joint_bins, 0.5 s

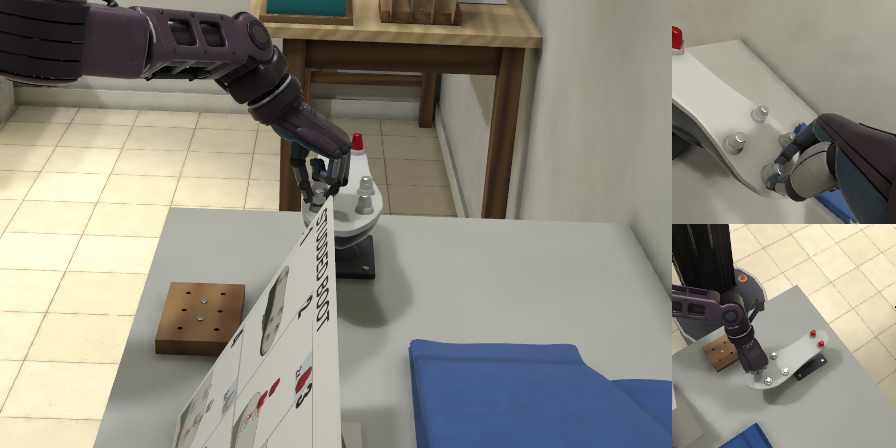R joints 93 41 -106 97 -126 58 -110, 585 -142 970, 0 0 -100, 100 0 0, 4, tips 12 27 105, 14 50 106, 5 38 58, -8 34 53, -18 33 48. Torso joints 696. Base. Camera 583 -1344 1499, 2 90 -43, 100 0 4

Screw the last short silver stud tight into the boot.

128 128 128 128 128 128 128 36 122 113 131 128 143 132 128 128 128 128 128 128 128 128 128 128 128 128 128
